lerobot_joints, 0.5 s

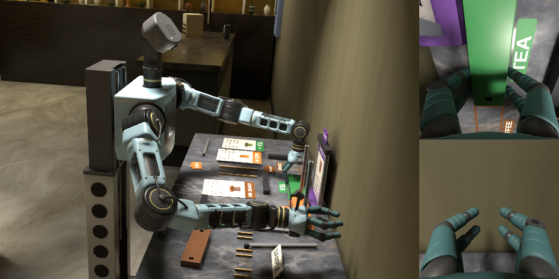R joints 27 58 -48 99 137 34 15, 649 -324 162, 100 -2 -3, -2 -100 1, 33, tips 18 -25 130, 19 25 131, -19 25 131, -19 -25 131. L joints 66 28 -64 48 66 -85 15, 608 278 20, 0 -2 -100, -100 1 0, 55, tips 19 35 131, 19 -36 131, -19 -36 131, -19 36 131. Torso joints 633. Base. Camera 368 -1430 782, -7 94 -34, 99 10 5
{"right_j1.pos": 27.2, "right_j2.pos": 58.0, "right_j3.pos": -47.6, "right_j4.pos": 99.4, "right_j5.pos": 137.0, "right_j6.pos": 34.0, "right_j7.pos": 14.8, "right_grip.pos": 30, "right_thumb_x.pos": 18.4, "right_thumb_y.pos": -24.5, "right_thumb_z.pos": 130.5, "right_index_x.pos": 18.6, "right_index_y.pos": 24.8, "right_index_z.pos": 130.6, "right_middle_x.pos": -18.6, "right_middle_y.pos": 24.7, "right_middle_z.pos": 131.0, "right_ring_x.pos": -18.6, "right_ring_y.pos": -24.5, "right_ring_z.pos": 131.0, "left_j1.pos": 65.7, "left_j2.pos": 27.8, "left_j3.pos": -64.1, "left_j4.pos": 47.7, "left_j5.pos": 66.0, "left_j6.pos": -84.8, "left_j7.pos": 15.3, "left_grip.pos": 49, "left_thumb_x.pos": 19.0, "left_thumb_y.pos": 35.2, "left_thumb_z.pos": 131.3, "left_index_x.pos": 18.6, "left_index_y.pos": -36.3, "left_index_z.pos": 131.5, "left_middle_x.pos": -18.6, "left_middle_y.pos": -35.9, "left_middle_z.pos": 131.2, "left_ring_x.pos": -18.6, "left_ring_y.pos": 35.6, "left_ring_z.pos": 131.1, "t1.pos": 632.7, "forward.pos": 0.0, "left.pos": 0.0, "turn_left.pos": 0.0}

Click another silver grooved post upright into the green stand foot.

{"right_j1.pos": 27.3, "right_j2.pos": 57.9, "right_j3.pos": -47.6, "right_j4.pos": 99.3, "right_j5.pos": 137.1, "right_j6.pos": 34.0, "right_j7.pos": 14.8, "right_grip.pos": 30, "right_thumb_x.pos": 18.4, "right_thumb_y.pos": -24.7, "right_thumb_z.pos": 130.5, "right_index_x.pos": 18.6, "right_index_y.pos": 25.5, "right_index_z.pos": 130.5, "right_middle_x.pos": -18.6, "right_middle_y.pos": 24.6, "right_middle_z.pos": 131.0, "right_ring_x.pos": -18.6, "right_ring_y.pos": -24.3, "right_ring_z.pos": 130.5, "left_j1.pos": 65.8, "left_j2.pos": 27.8, "left_j3.pos": -63.9, "left_j4.pos": 47.6, "left_j5.pos": 66.2, "left_j6.pos": -85.0, "left_j7.pos": 15.1, "left_grip.pos": 63, "left_thumb_x.pos": 19.0, "left_thumb_y.pos": 43.2, "left_thumb_z.pos": 131.1, "left_index_x.pos": 18.6, "left_index_y.pos": -44.3, "left_index_z.pos": 131.5, "left_middle_x.pos": -18.6, "left_middle_y.pos": -43.4, "left_middle_z.pos": 131.2, "left_ring_x.pos": -18.6, "left_ring_y.pos": 43.6, "left_ring_z.pos": 131.1, "t1.pos": 632.6, "forward.pos": 0.0, "left.pos": 0.1, "turn_left.pos": 0.0}
